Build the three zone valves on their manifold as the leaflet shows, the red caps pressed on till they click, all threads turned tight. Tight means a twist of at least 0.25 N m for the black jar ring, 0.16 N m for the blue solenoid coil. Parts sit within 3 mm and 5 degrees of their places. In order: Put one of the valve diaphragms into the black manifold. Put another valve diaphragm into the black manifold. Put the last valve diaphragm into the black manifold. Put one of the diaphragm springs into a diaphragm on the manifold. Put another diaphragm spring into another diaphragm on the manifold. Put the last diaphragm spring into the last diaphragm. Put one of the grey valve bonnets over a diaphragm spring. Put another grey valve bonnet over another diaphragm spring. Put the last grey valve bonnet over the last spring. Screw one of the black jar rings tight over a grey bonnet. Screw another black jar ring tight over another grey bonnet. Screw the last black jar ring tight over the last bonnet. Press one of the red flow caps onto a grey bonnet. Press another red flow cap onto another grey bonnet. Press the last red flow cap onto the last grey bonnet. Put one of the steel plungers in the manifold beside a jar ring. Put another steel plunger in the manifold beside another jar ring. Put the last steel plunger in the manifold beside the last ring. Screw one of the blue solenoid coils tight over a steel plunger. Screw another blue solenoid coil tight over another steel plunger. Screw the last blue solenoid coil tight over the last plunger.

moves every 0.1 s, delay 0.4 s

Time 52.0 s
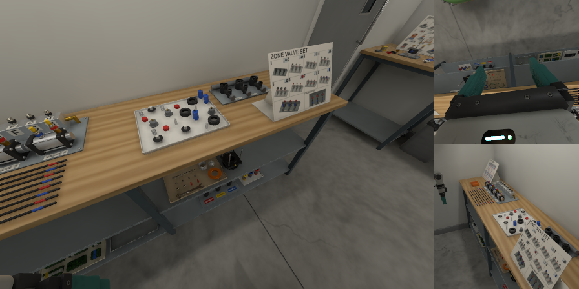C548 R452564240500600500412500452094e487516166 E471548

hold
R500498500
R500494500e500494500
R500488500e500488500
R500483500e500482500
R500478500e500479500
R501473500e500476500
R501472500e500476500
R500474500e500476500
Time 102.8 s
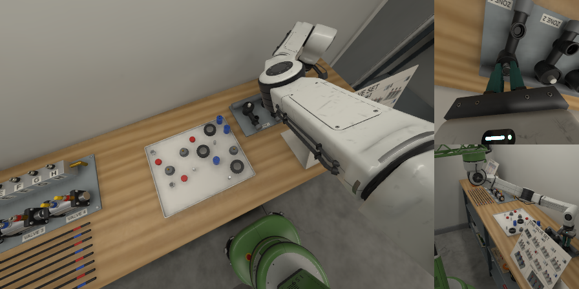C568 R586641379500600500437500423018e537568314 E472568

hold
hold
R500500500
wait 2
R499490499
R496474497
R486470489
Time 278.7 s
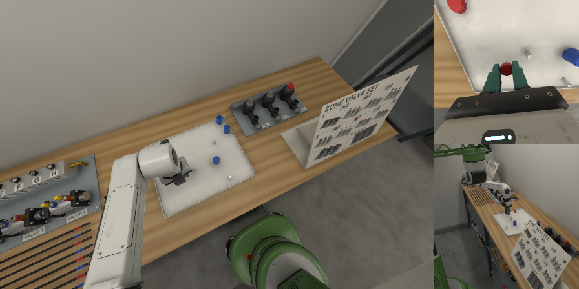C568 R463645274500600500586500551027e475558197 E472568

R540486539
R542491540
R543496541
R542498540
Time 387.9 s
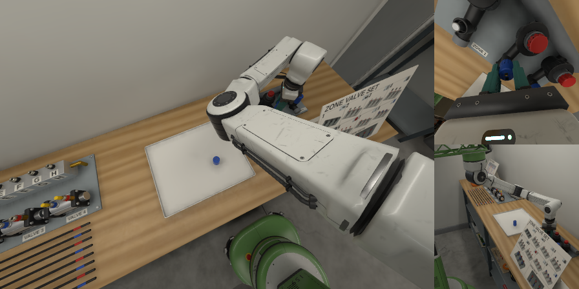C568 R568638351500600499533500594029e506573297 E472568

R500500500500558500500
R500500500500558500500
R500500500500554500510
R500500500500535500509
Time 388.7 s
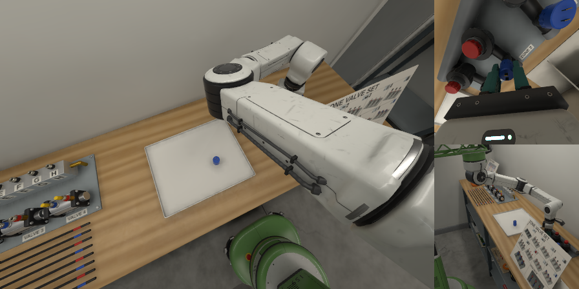C568 R568638351500600500593500463029e504561304 E472568

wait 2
R500499500501477500500e500502499
R500499500501454500500
R500500500500443500500
R500500499500443500500
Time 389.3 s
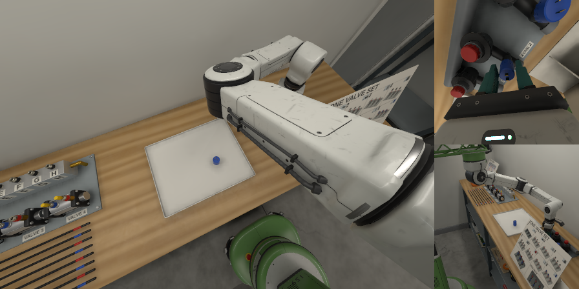C568 R568638352500600500591500459038e504560304 E472568

R500500500500443500500e502513493
R500500500500442500500
R500500500500442500500
R500500499500442500500
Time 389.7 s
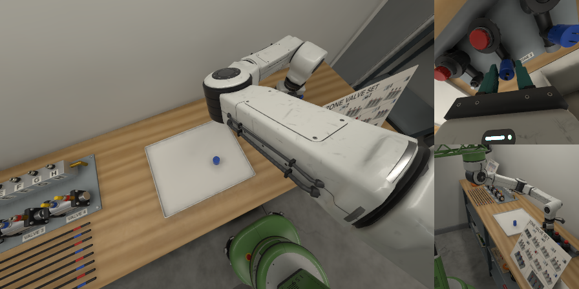C568 R568638352500600500599500510038e504563302 E472568

R500499500500443500500e504515493
R500500500500443500500
R500500500500442500500
R501500499500442500500
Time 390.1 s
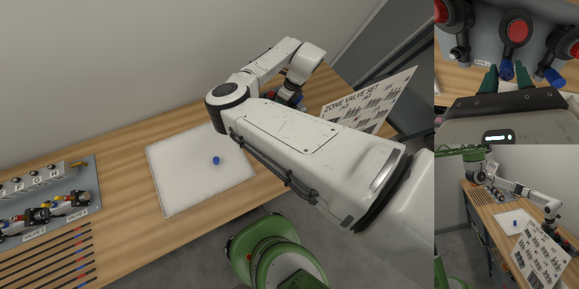C568 R568639351500600500560500580038e506570299 E472568

R501499500500443501500e509515492
R500500500500443501500
R500500500500442500500
R500500500500442500500e511518490
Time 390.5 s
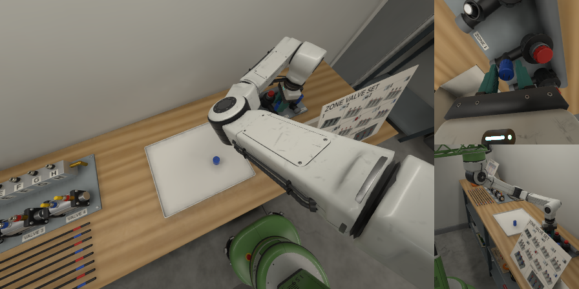C568 R568638351501600500481500598038e508577295 E472568

R500499500500443500500
R500500500500443500500
R501500499500442500500e514516491
R501500500500442500500
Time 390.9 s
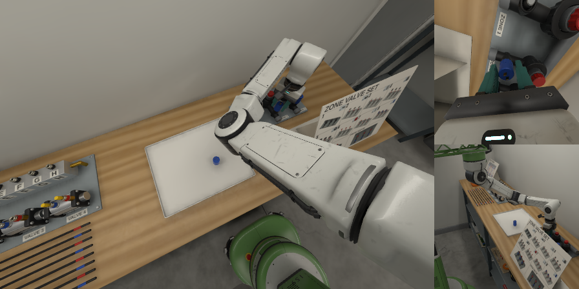C568 R568639351500600500414500552038e512584291 E472568

R500499500501443500500
R500500500500443500500
R500500500500443500500e516512493
R500500500500442501500
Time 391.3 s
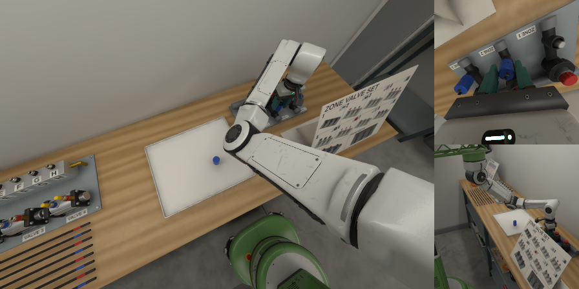C568 R568638351500600500404500471038e517591287 E472568

R500499500500442501500
R501500499500443500500e516510493
R500500500501443500500
R500500500501446500500
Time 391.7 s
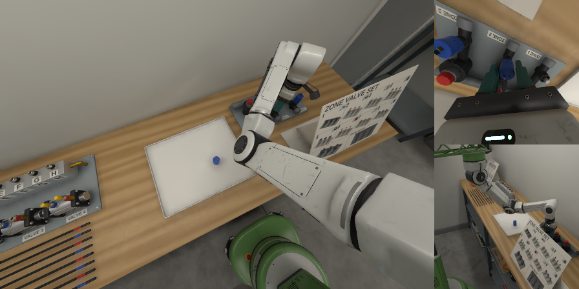C568 R568638352501600500456500410038e524597283 E472568

R500500500500465500500
hold
R500499500
R500499500500500500462
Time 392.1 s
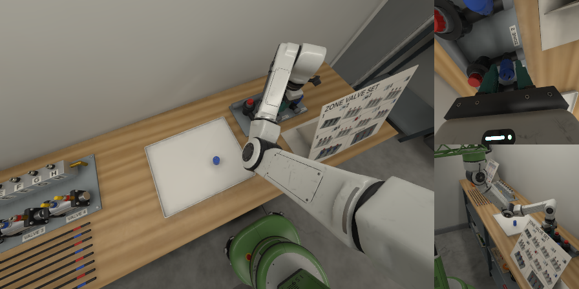C568 R568638352500600500537500407038e531602280 E472568

hold
hold
hold
hold
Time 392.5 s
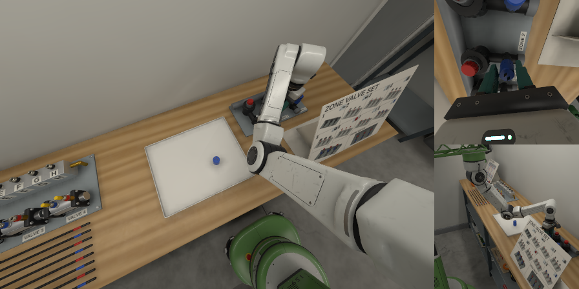C568 R568638351500600500564500423038e534603279 E472568

hold
hold
hold
R500500500501523500500
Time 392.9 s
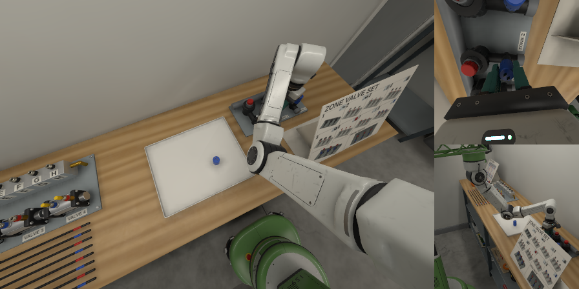C568 R568638351500600499564499423029e534603279 E472568

R500500500501547500500e485493505
R500500500500557501500
R500500500500557501500
R500500500500558500500e483489507
R500500501500558500500
R500500501500558500500
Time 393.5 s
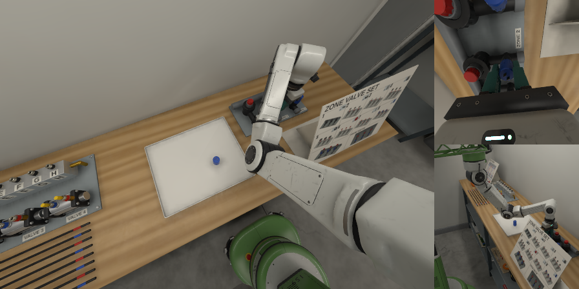C568 R569638351501600500537500407029e531602280 E472568

R500500501501558500500e482485509
R500500501501558500500
R500500501500557500500
R500500501500557500500e484483511
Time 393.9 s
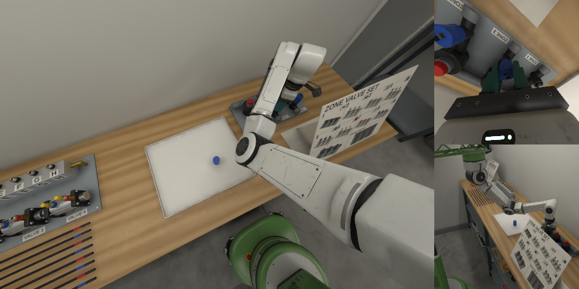C568 R569638351500600500465500406029e524597283 E472568

R500500501501558500500
R500500501501558500500
R500500501501558500500
R500500501500558500500e488480511
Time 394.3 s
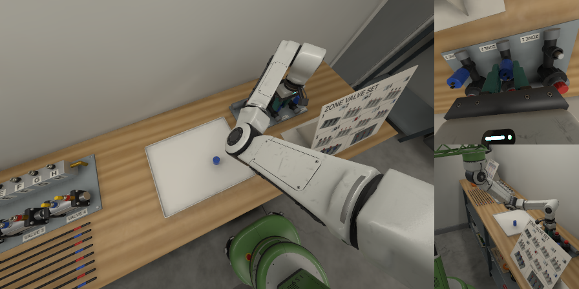C568 R568639351500600499404500472029e518591287 E472568

R500500501500558500500
R500500501500557500500
R500500501501557500500
R500500501501558500500e492481510
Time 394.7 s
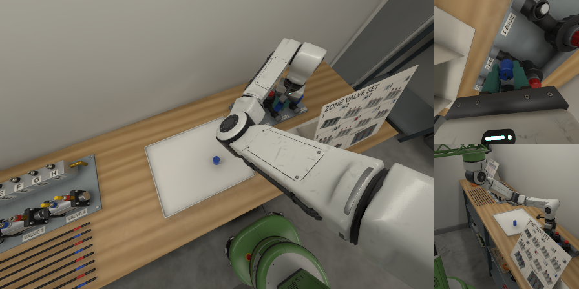C568 R568638351500600500415500552029e512584291 E472568

R500500500500558500500
R500500500500558500500
R500500500501558500500
R500500500501558501500e496482510
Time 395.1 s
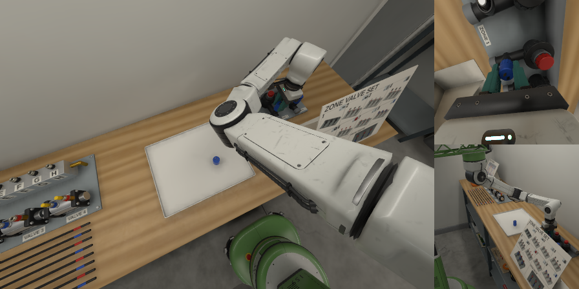C568 R568639351500600500481500598029e508577295 E472568

R500500500500558501500
R500500500500557500500
R500500500500557500500
R500500500500558500500e499484508
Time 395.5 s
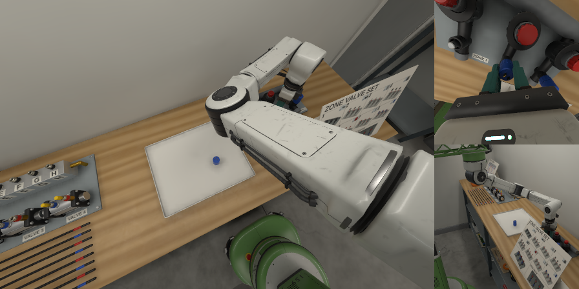C568 R568639351501600500560500580029e505570299 E472568

R500500500500554500510
R500500500500535500509
hold
hold
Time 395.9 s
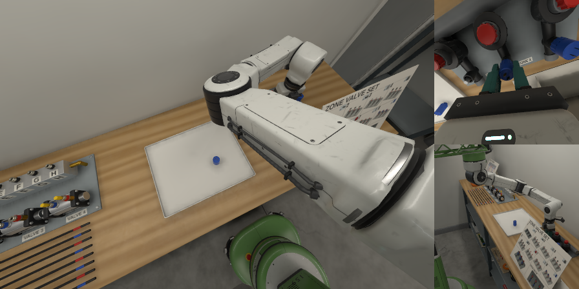C568 R568638351500600500600500510029e504563302 E472568

hold
hold
hold
hold
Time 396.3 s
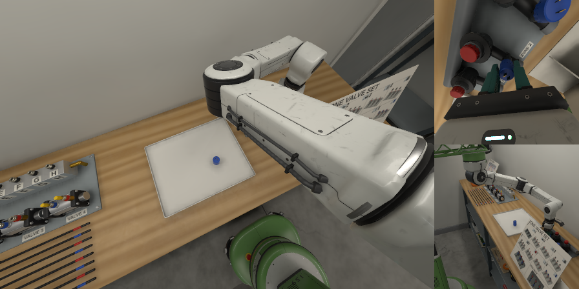C568 R568639351500600500591500459036e504559304 E472568

R500500500500478500500
R500500500500456500500
R500500499500445500500e501511494
R500499500500444500500
R500499500500444501500
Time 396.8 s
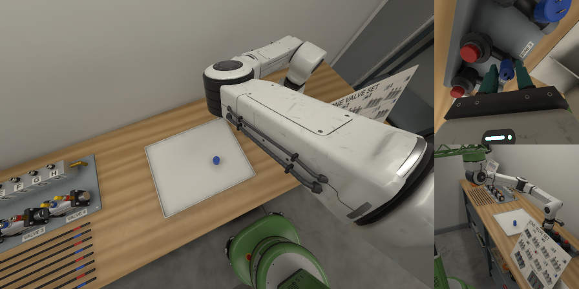C568 R568639352500600500592500462038e504559304 E472568

R500500500500444501500
R500500500500444500500
R500500500500444500500e503514493
R500500500500444500500
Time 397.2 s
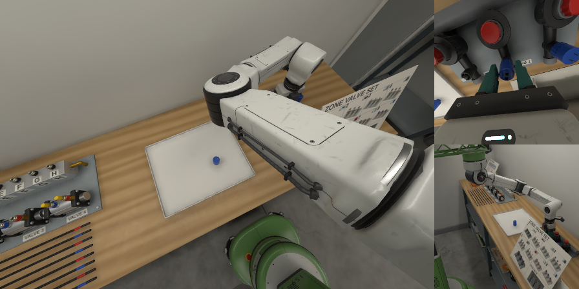C568 R568639352500600500593500538038e504564302 E472568

R501499500501444500500
R500500499500444500500
R500500499500445500500e507515493
R500500500500445501500
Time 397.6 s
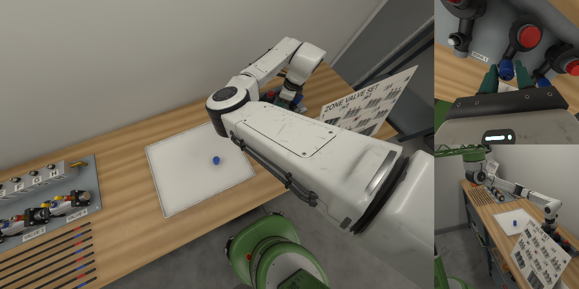C568 R568639352500600500537500593038e506571298 E472568

R500499500500444501500
R501500500500444500500
R500500500500444500500
R500500499500444500500e510516491
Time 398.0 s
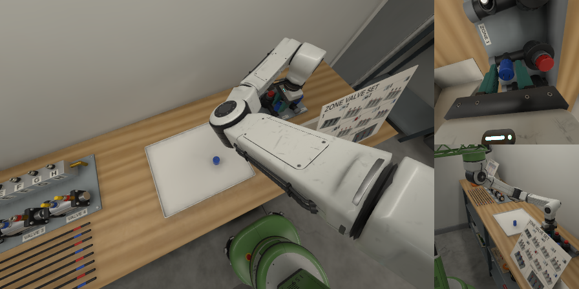C568 R568639351500600500458500591038e508578295 E472568

R500500499500444500500
R500500500501444500500
R501500500500445500500
R501500500500445500500e515513492
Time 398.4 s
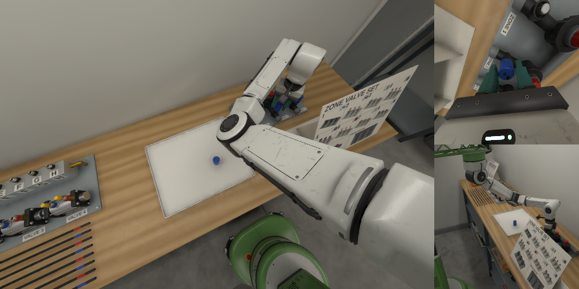C568 R568639352500600500405500532038e512585291 E472568

R500500500500444500500
R500499500500444500500
R500500500500444500500
R500500500500444501500e515511493
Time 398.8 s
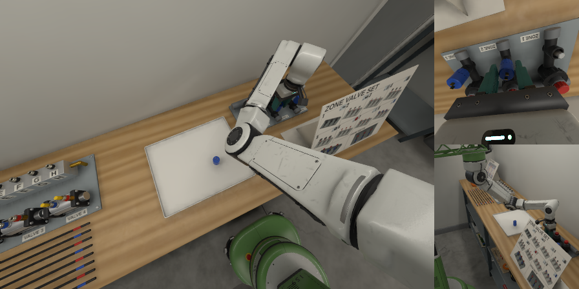C568 R569639351501600500411500454038e518592286 E472568

R500500500500445501500
R500499500501445500500
R500499500501448500500
R500500499500466500500e508504497
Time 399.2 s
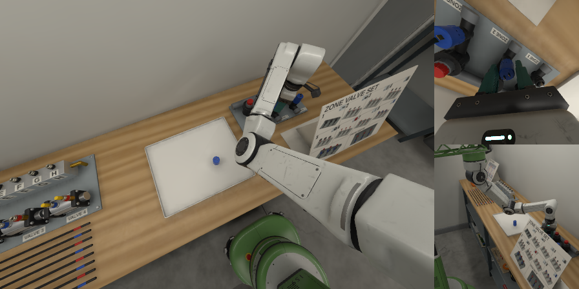C568 R568639352500600500472500404038e525598283 E472568

hold
R500500500
R501499500500500500462
hold
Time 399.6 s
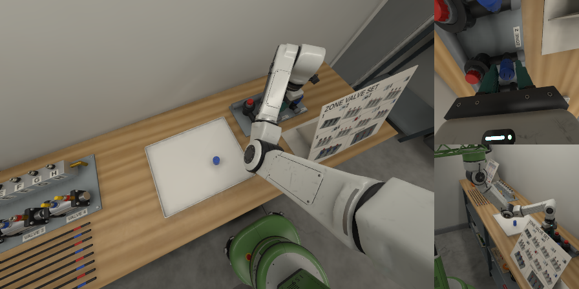C568 R568639352500600500539500408038e531602280 E472568

hold
hold
hold
hold
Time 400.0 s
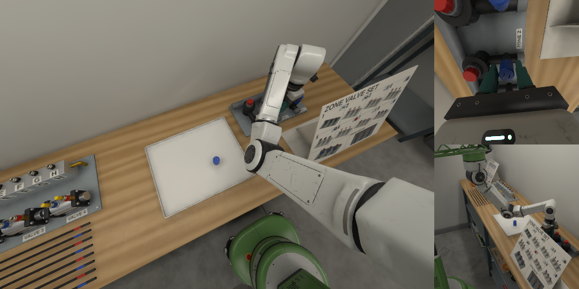C568 R569639351500600500550500413038e532602280 E472568

hold
hold
R500500500500523500500
R500500500500545500500
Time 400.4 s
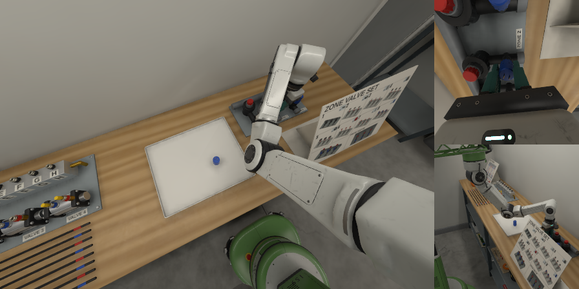C568 R568639351500600500550500413029e532602280 E472568

R500500500500555500500e483491507
R500500500500555500500
R500500500500555500500
R500500501501555500500e483487508
R500500501501555500500
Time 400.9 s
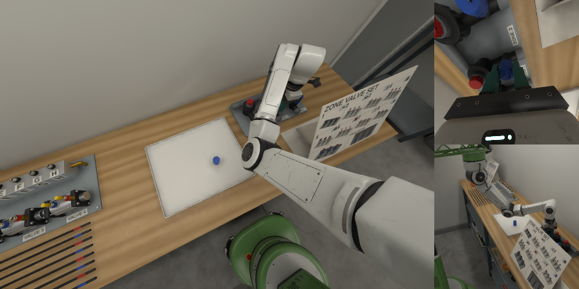C568 R569639351500600500511500401029e530601281 E472568

R500500501500555500500
R500500501500555500500
R500500501501556500500e484483510
R500500501501556500500
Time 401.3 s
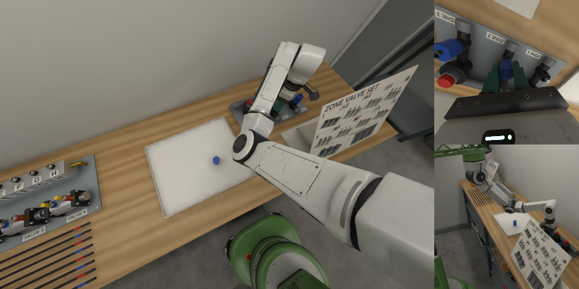C568 R569639351500600500437500423029e523596284 E472568

R500500501501555500500
R500500501500555500500
R500500501500555500500e488481511
R500500501501555500500
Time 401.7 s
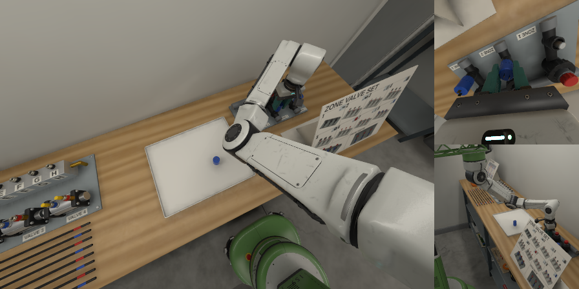C568 R568639351500600500400500492029e516590288 E472568

R500500501501556500500
R500500501500556500500
R500500501500555500500
R500500501500555500500e493481511
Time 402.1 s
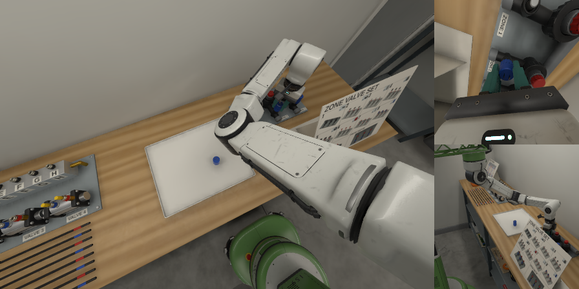C568 R568639351500600499418501558029e511583292 E472568

R500500500501555500500
R500500500501556501500
R500500500500556501500
R501500500500555500500
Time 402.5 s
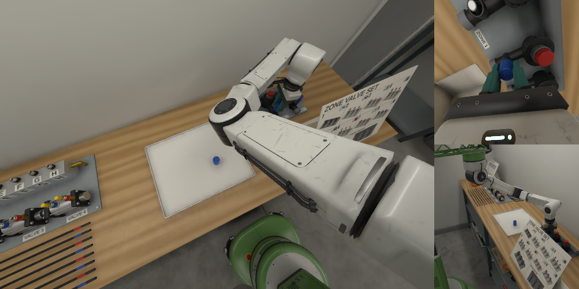C568 R568639351501600499494501600029e508576295 E472568

R500500500500553500500e497484508
R500500500500544500500
R500500500500534500500
R500500500500529500500
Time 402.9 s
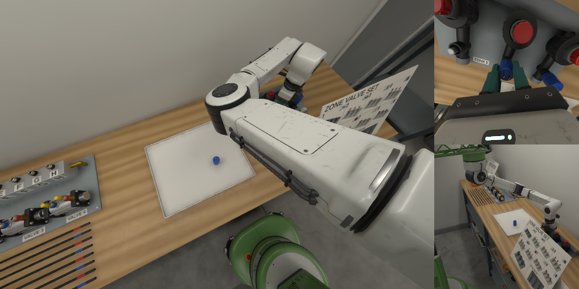C568 R568639351500600500560500580029e505569299 E472568

R500500500500528500500
R500500500500527500500
R500500500500525500500
R500499499500517500500
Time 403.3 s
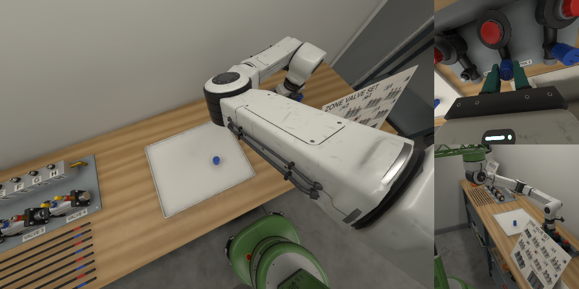C568 R568639351500600500597500524030e505564302 E472568

hold
hold
R500499500500508500500
R500499500500515500500e500493504
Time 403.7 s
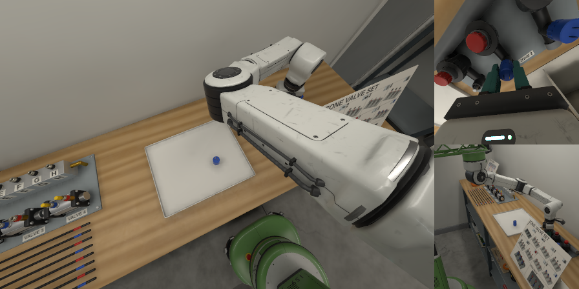C568 R568639352500600500599500489030e504562303 E472568

R500499500500512500500
hold
hold
R500499500500501501511
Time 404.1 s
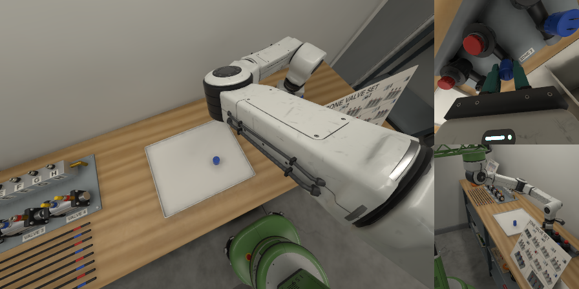C568 R569639351500600500598500479029e504562303 E472568

hold
hold
hold
hold
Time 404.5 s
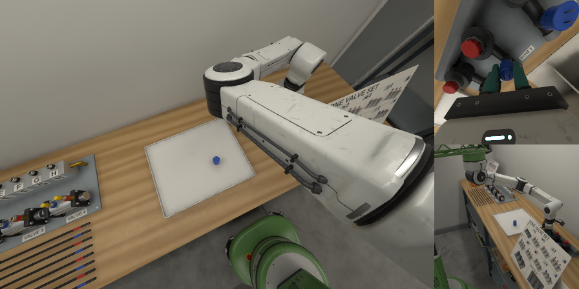C568 R569639351500600500596500473029e504560304 E472568

R500500499
R500497499500500500503
R500482500
R499465500500499500500
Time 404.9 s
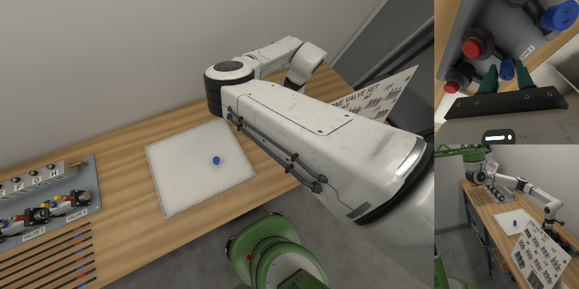C568 R568639352500600500596500472040e504560304 E472568

R496452498500493500500
R490450494500487500500
R476462486500484500500e473482485
R461479478500483500500e465489473
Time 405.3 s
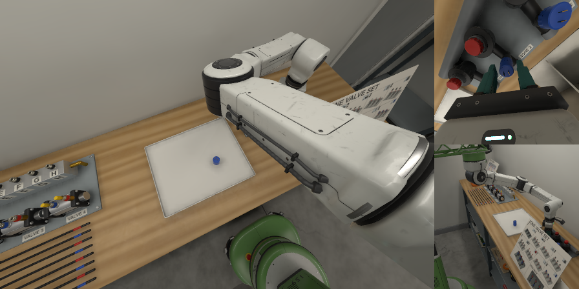C568 R568634351500600500596500472043e504558304 E472568

R453492471499483500500e460496462
R453497468499483500500
R455500465499483500500
R457500462500483500500
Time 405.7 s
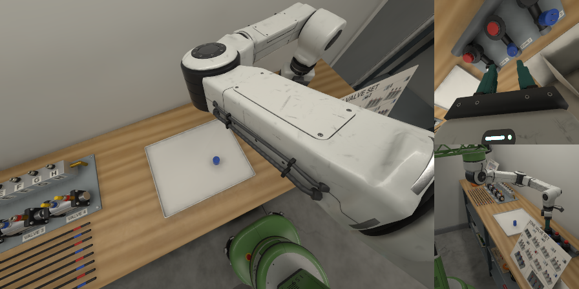C568 R561617347500600501599500490043e496550302 E472568

R459500460500484500500
R460500459499484500500
R459500460499483500500e477497443
R458500460499483500500e480494441
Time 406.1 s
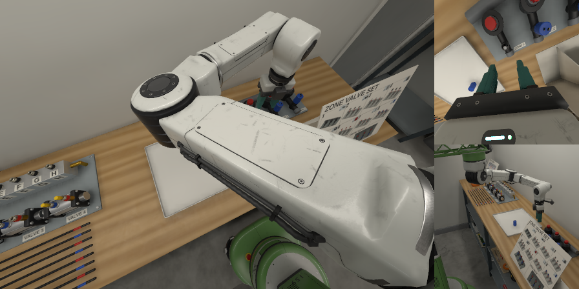C568 R542616334500600500599500515043e480550285 E472568

R458501460500483500500
R459505460500484500500
R460510461500484500500
R462518463499483500500
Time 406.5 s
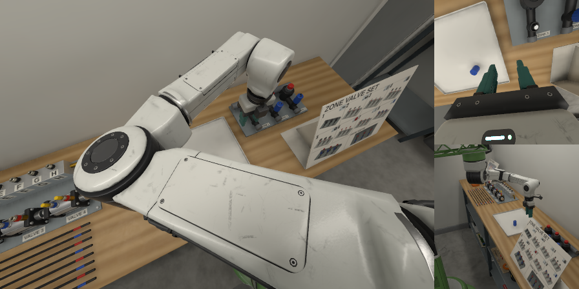C568 R525616317500600500592500538043e469550261 E472568

R467529468499483500500
R473538474499484500500
R482543484500489501500
R491540492500493501500
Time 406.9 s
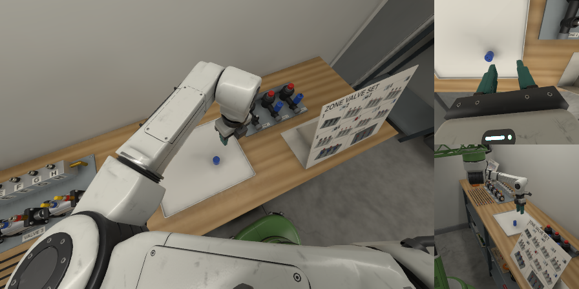C568 R507619301500600501581499559043e464549234 E472568

R497525497
R499509499
hold
hold
